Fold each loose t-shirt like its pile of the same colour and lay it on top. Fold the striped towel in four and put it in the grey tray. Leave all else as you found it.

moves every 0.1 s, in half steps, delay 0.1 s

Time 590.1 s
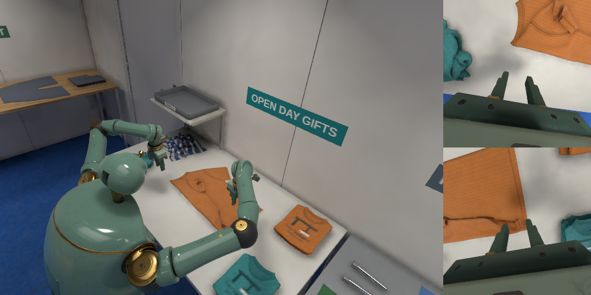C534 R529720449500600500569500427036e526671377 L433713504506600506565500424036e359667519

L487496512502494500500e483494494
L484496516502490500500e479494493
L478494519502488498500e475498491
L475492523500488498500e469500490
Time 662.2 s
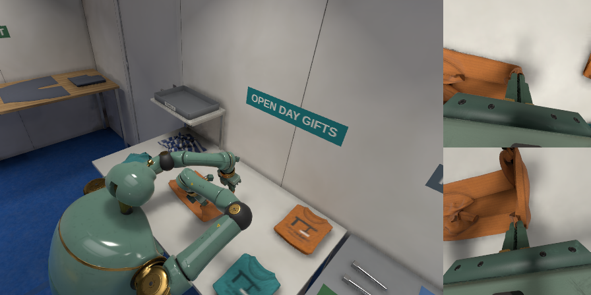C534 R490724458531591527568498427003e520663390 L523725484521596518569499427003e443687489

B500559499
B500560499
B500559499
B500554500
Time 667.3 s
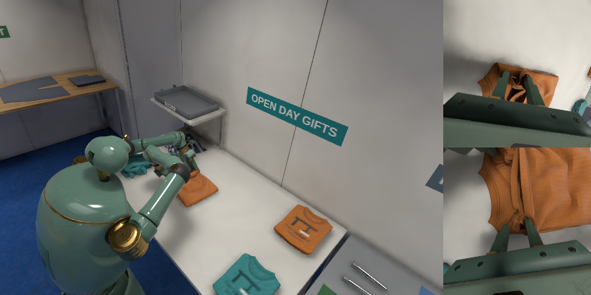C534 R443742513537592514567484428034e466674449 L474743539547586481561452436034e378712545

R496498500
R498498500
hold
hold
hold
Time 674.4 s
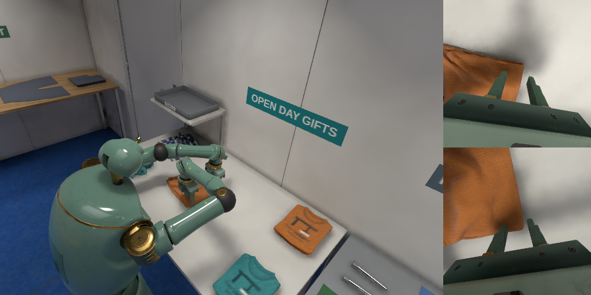C534 R472739477506600505565500424043e511676417 L503740504500600500565500424043e432694514

R498498498
hold
R498502500500500502500 L500504498
R498512500499500504500 L500512498
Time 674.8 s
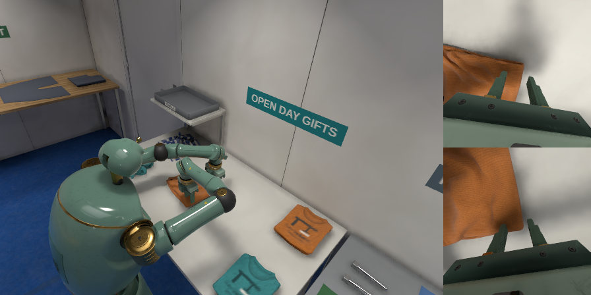C534 R472740477506600505565500424043e511676417 L503740504500600500565500424043e432694514

R498518500497500504500 L498520500
R498520502496500502500 L498522500
R496520502496500502500 L498520500
R496520502497500504500 L500518500
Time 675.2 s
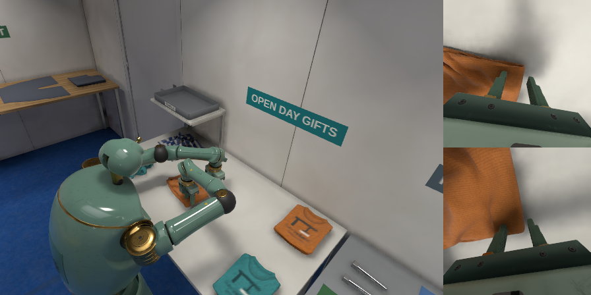C534 R471744478503600502565500424043e512679417 L503745504500600500564500424043e432697515

R498514500 L500516500500498502500
R500506500
L498500498500500500500
hold
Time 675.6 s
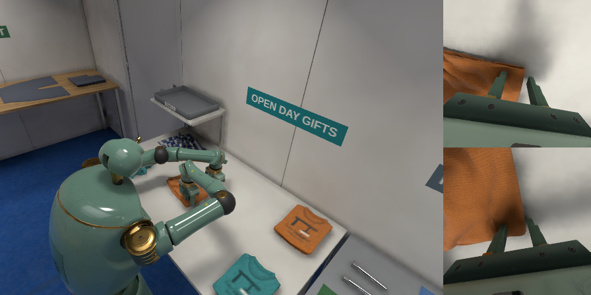C534 R471746478501600501565500424043e512681418 L503747504499600500565501424043e432699514

hold
hold
R498500498 L500500498
R498502498 L500502500
L500504500
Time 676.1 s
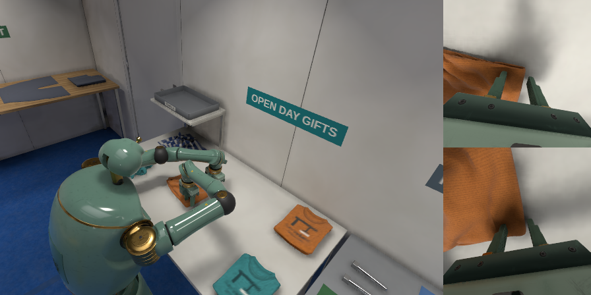C534 R471746478501600501565500424043e512681418 L503748504500600500565500424043e432699514

R500502500 L500504500
R500502500 L498504498
L498504498
R498502498
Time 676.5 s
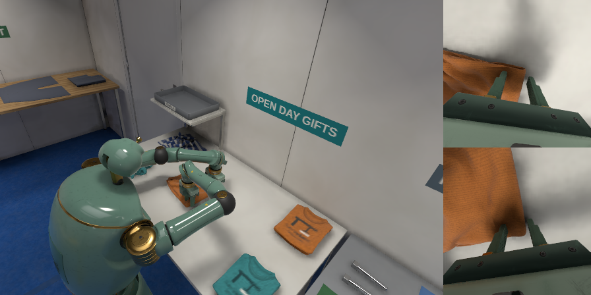C534 R471747478501600501565500424043e512681418 L503749504500600500565500424043e432699514

R498504498 L500502500
L500504500
hold
R500502500 L498504498
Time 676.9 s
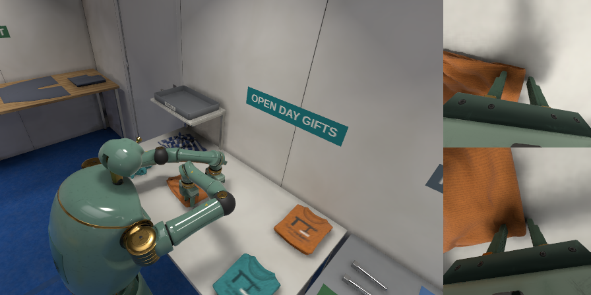C534 R471747478501600501565500424042e512682418 L503749504500600500565500424043e432700514

hold
R500504500 L500504500
L500504500
L498506500
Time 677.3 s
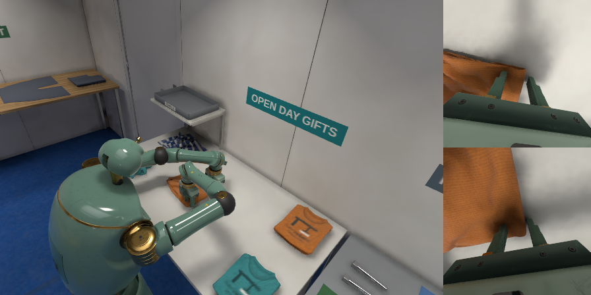C534 R471748478501600501565500424042e512682418 L503750504500600500565501424043e432700514

L498506500
R500504500500500500494 L498504500498500500494
R498504500
R496502502500500500491 L496506502500500500490
R496504502 L496506502
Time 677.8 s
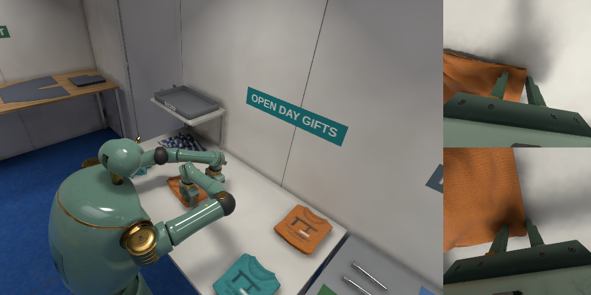C534 R471748478501600502565501424036e512682418 L503750504499600500565500424037e432700514

R498504502498500498494 L496504502498500500494
R497504504 L497506504
R497504504500500500494 L497506504500500500494
R496504502500500500500 L497506504
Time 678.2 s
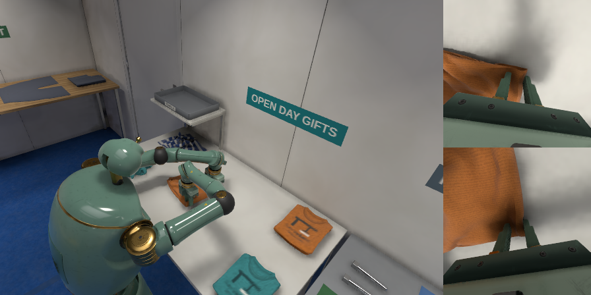C534 R470748479501600501564500424026e511682419 L502750505499600500564500424026e431700515

R498504502500500500494 L497506504500500500494
R497504504 L495506505
R497504504500500500494 L495508505498498500494
L497506504
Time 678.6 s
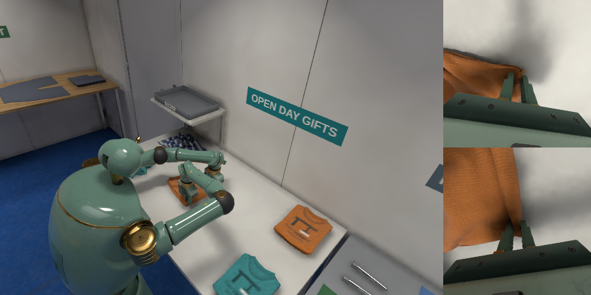C534 R470748480501600501564501424016e511682420 L501750505500600501564501423016e431700516

R497504504498500500495 L497506504500500500496
R497504504 L495508507
R497504504500500500495
R497504504500500500495 L495506507
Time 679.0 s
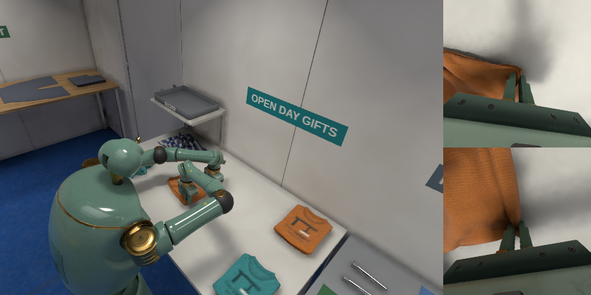C534 R469748480500600501564500423011e510682421 L501750506500600500565500424008e430700516

hold
hold
hold
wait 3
R493496507502498498500 L493500509500500500500
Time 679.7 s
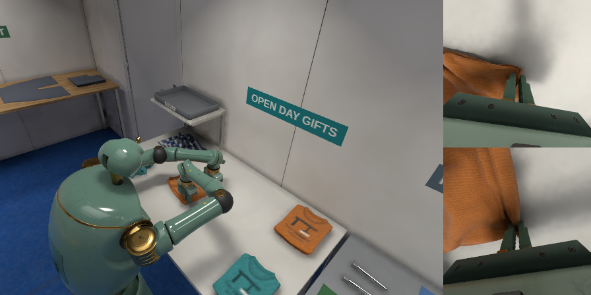C534 R469748481500600501564500423008e510682421 L500750506500600500565500424008e430700517

R486486514503498496500 L486490518502500498500
R481476523503500494500 L481476525503500496500
R479464525505500493500 L477466525503500496500
R477456523507498493500 L477456523503500494500
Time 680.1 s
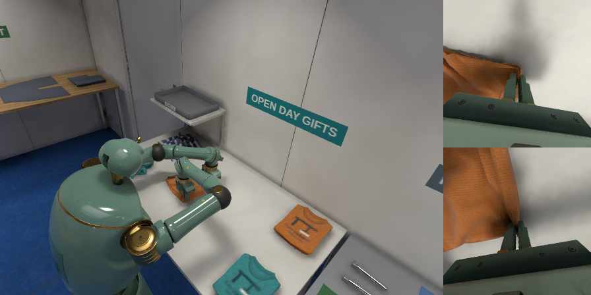C534 R466744484504600503565500424007e507680424 L498746510502600502565500424007e427700521

R479452523507498493500 L479450523505500493500
R482448518505500493500 L482448520505500495500
R486446514505500493500 L486448514503500496500
R487444512505500493500 L489446509503500496500
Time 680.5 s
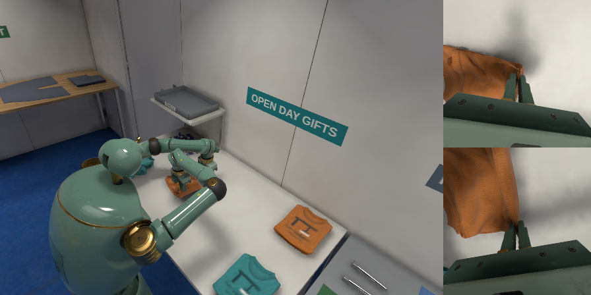C534 R462734489509599507565500424007e503673428 L494736515506600505565500424007e421695527

R487444512505500495500 L491442507505500495500
R489442509505500495500 L491440509505500495500
R493442507505500495500 L491440507505500495500
R495440505503500496500 L493440505503500496500
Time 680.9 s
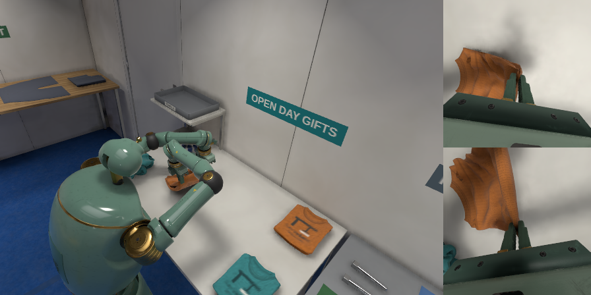C534 R460722491513598511565500424007e499665428 L492724517510599508564500424007e419687529

R496440502503498494500 L495440505503498496500
R498440502503494494500 L495440507503498496500
R502440500501488494500 L495438507503496496500
R505438495501486494500 L497434506503494494500
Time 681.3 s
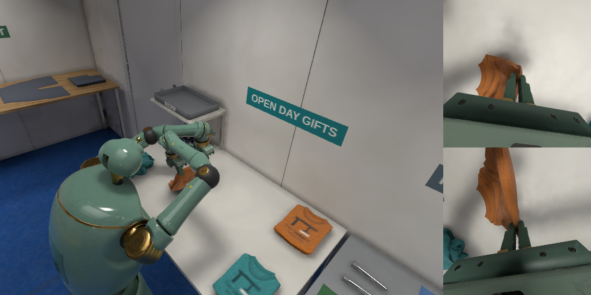C534 R460709492517598514567499426007e495657427 L491711518513599511565499424007e417679529

R509436491501484494500 L499432504503492494500
R513438488499482494500 L499434504501492496500
R515442488499484494500 L499440504501492496500
R515448490499484492500 L499448504501492496500
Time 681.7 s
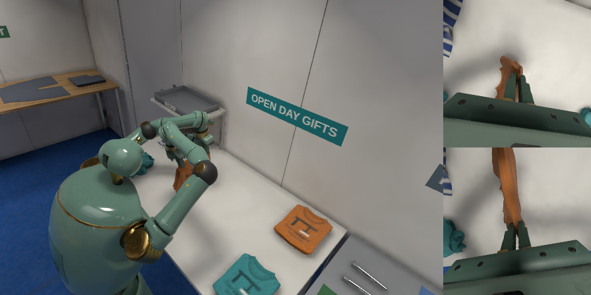C534 R462696490519597516576496435007e493649422 L491697520517598513570498428007e416670527

R515456488499482494500 L497456504501492496500
R515464488494480497500 L496464502496486497500
R518470486488478499500 L496470502488482499500
R520476485484478500500 L494474503484478500500
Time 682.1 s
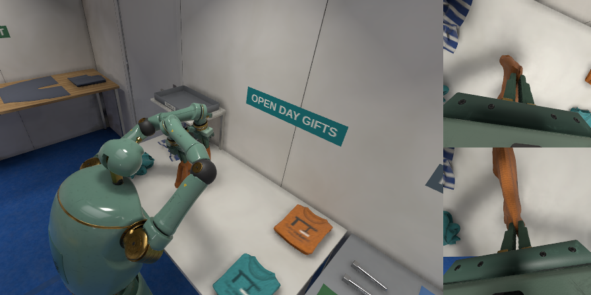C534 R466687488520597516584491446007e492644418 L490688521518598513576495435007e415664525

R524476485484478500500 L494476501484478500500
R524478485484478500500 L494478501486478500500
R524480485486480500500 L496480500486480500500
R515488490492488499500 L496488500492488499500
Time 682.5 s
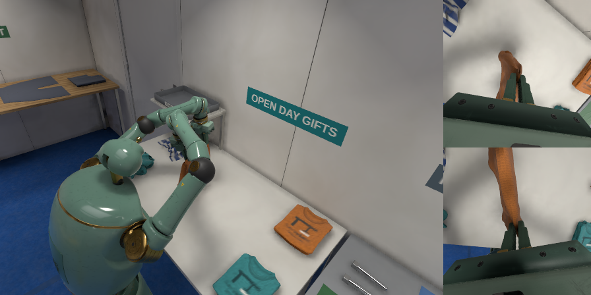C534 R471683485518598507591486462007e490641415 L489683521516599504585488449007e415660523

hold
L498498498500498500500
R498500498500500500500 L500498498
hold
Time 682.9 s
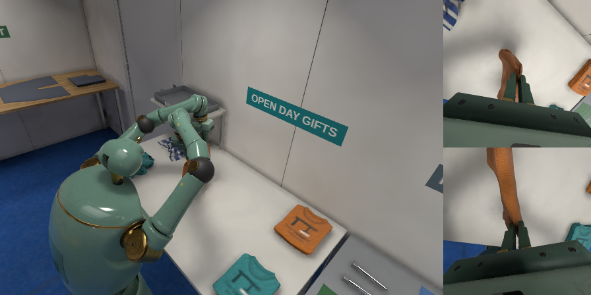C534 R472682484518598506593485465007e490640415 L489682522516599502587487453007e415659522

hold
hold
hold
R511492495492490501500 L498492498494492501500
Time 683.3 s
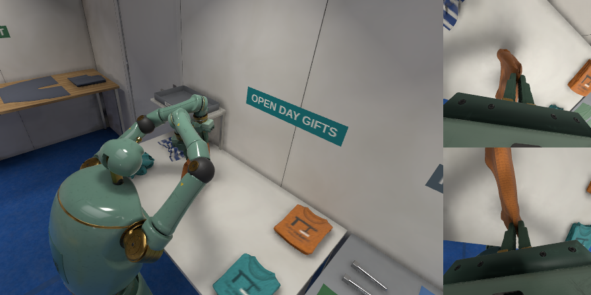C534 R472682484518598506593485465007e490640415 L489682522516599502587487453007e415659522

R525486489486480500500 L496488500486482500500
R529486486486476500500 L496486500484478498500
R527488489488478497500 L496488500488478497500
R529490490493478493500 L498490498493478493500
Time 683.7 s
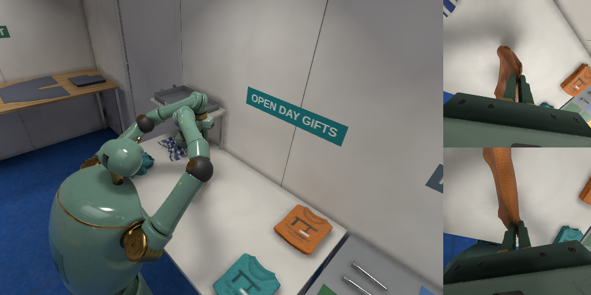C534 R477680482517598499596483479007e489638414 L489680522517598495592482466007e415658522

R529492492499476488500 L498490498497476488500
R530490494500476486500 L496490500498476486500
R530490496500478484500 L496490500498478486500
R530492496500478484500 L496490499498478484500
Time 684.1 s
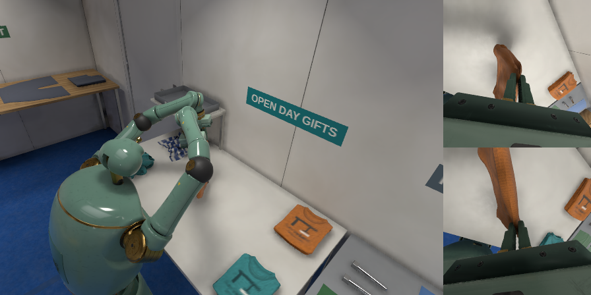C534 R484678481526597501597474496007e489636412 L489678522526597497595474482007e411657525

R530492498502476486500 L496490499498476484500
R530492498502476486500 L496492497498476486500
R532492498502478486500 L496492497498478486500
R532492500502478484500 L496494499500478486500
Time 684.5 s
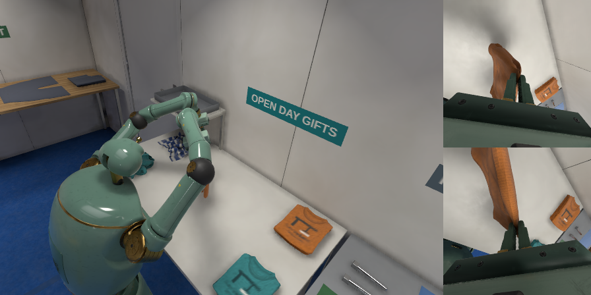C534 R491676481535593507592464513007e490635408 L488677522536593501593464499007e405658529

R531494502500476486500 L498494498500476486500
R531496504500476486500 L498494498498476486500
R531496506502478486500 L500496500500478486500
R531496508506478485500 L500498502502478486500
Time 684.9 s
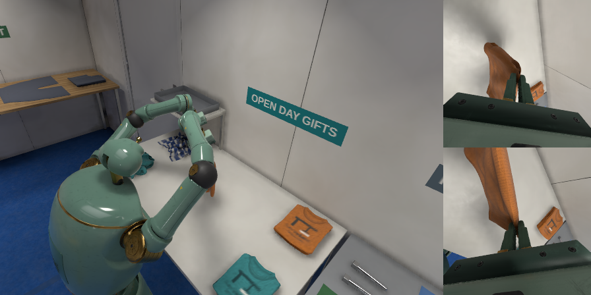C534 R498676482543589515585455528007e492635404 L488676522545589508588454515007e400657532

R531496508508478487500 L502496502504478485500
R531496510508476487500 L504496501506476487500
R532496512508476487500 L504496501506476487500
R534496514508478487500 L504496500506478485500
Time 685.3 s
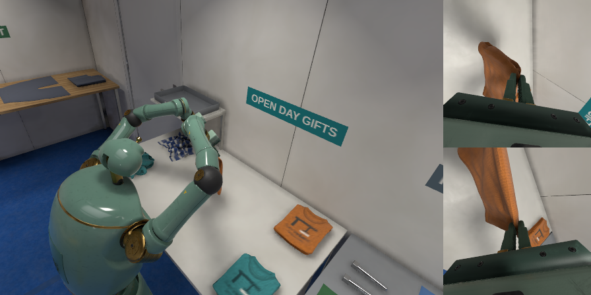C534 R505675484548583527574445539007e497637400 L489676522551584520579445528007e397657533

R534498514508478487500 L504496500506478487500
R534496516508478487500 L504496500506478487500
R534496518508478487500 L506496499506478487500
R534496518507478489500 L506496499504478487500
